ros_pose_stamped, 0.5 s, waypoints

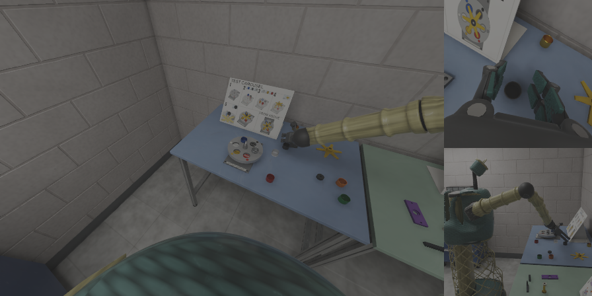R 883 -117 865, 73 10 -68, 13 -99 0, 54. Camera 126 27 1466, 66 24 -71, 34 -94 0
pose: {position: {x: 0.8832, y: -0.1165, z: 0.8653}, orientation: {x: -0.915, y: -0.060, z: -0.398, w: 0.027}}
gripper: {position: 0.0536}

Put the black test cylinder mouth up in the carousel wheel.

pose: {position: {x: 0.8809, y: -0.1161, z: 0.8426}, orientation: {x: -0.914, y: -0.065, z: -0.399, w: 0.030}}
